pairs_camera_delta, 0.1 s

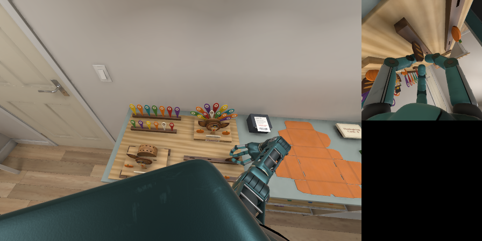R 291 197 798, -71 39 59, -64 -1 -77, 17, tips 0 -17 153, 14 8 152, -15 8 152. Base. Head 73 54. Camera 849, 0 -59 -80

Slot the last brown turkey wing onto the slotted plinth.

position x=+0 y=+8 z=+12 rotation rx=+0.0 ry=+0.3 rz=-0.3 grip=+1 index index_x=+0 index_y=+0 index_z=+0 middle middle_x=+0 middle_y=+0 middle_z=+0 | base forward=+0 left=+0 turn_left=+0.0
